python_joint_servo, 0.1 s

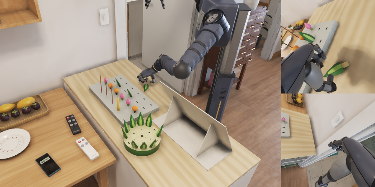R joints 145 56 -112 136 92 -78 78, 402 -181 455, 0 0 -100, 100 0 0, 96, tips 15 -12 123, 21 106 124, 4 106 125, -13 107 122, -28 104 102. L joints 52 47 -97 117 8 -67 89, 440 146 43, 3 0 -100, -100 7 -3, 29, tips 16 -17 107, 16 -78 108, 6 -44 74, -10 -41 66, -22 -39 59. Torso joints 821. Base. Camera 412 1485 959, 4 -80 -60, -100 -6 2
right.servo_j([2.526, 0.976, -1.955, 2.368, 1.602, -1.361, 1.356])
right.gripper.move(0.096)
right.move_thumb(0.015, -0.012, 0.123)
right.move_index(0.021, 0.106, 0.124)
right.move_middle(0.004, 0.106, 0.125)
right.move_ring(-0.013, 0.107, 0.122)
right.move_little(-0.028, 0.104, 0.102)
left.servo_j([0.900, 0.813, -1.697, 2.034, 0.143, -1.166, 1.552])
left.gripper.move(0.029)
left.move_thumb(0.016, -0.017, 0.107)
left.move_index(0.016, -0.078, 0.108)
left.move_middle(0.006, -0.044, 0.074)
left.move_ring(-0.010, -0.041, 0.066)
left.move_little(-0.022, -0.039, 0.059)
torso.move(0.821)
base.move(0.000, 0.000, 0.000)

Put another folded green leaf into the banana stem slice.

right.servo_j([2.526, 0.977, -1.956, 2.368, 1.602, -1.361, 1.356])
left.servo_j([0.898, 0.818, -1.702, 2.012, 0.159, -1.128, 1.531])
left.move_index(0.016, -0.077, 0.107)
left.move_middle(0.006, -0.044, 0.075)
left.move_little(-0.021, -0.039, 0.059)
